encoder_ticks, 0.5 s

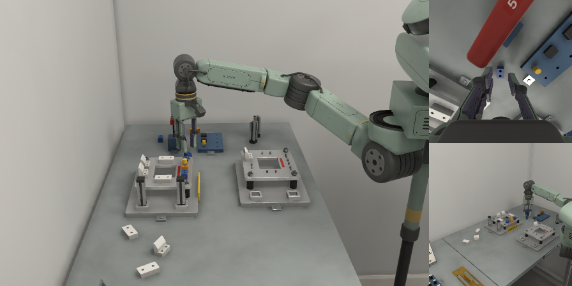R joints 58 102 -82 70 -81 102 -121, 790 -230 50, 0 0 -100, -71 -71 0, 31. Torso joints 568. Base. Camera 537 1150 669, 11 -91 -40, -99 -12 -1
2709,3210,1119,2844,1125,3208,666,31,568,0,0,2048

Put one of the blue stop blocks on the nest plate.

2719,3187,1105,2870,1111,3184,678,31,568,0,0,2048
